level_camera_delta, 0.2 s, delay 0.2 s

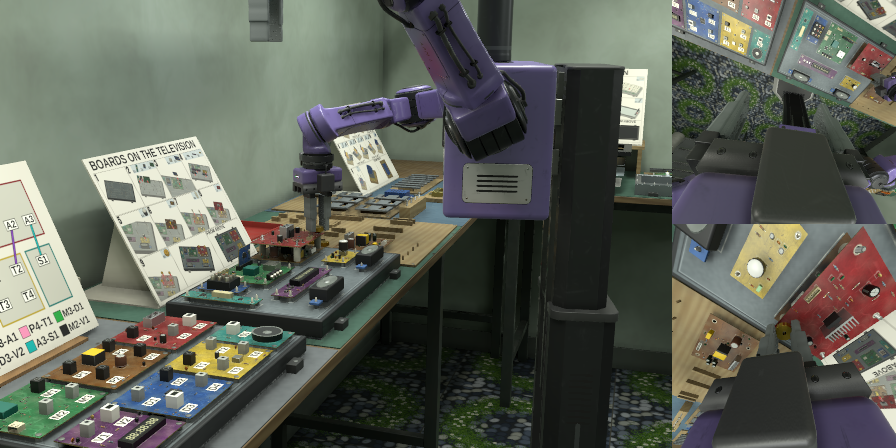R -37 380 1765, 0 100 0, -86 0 -50, 21. L -107 -12 1342, 0 100 0, 13 0 99, 94. Base. Camera 1275, 0 21 98, 100 -1 0

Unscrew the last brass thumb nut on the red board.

R501500499500366500479 L500500500 B500500500
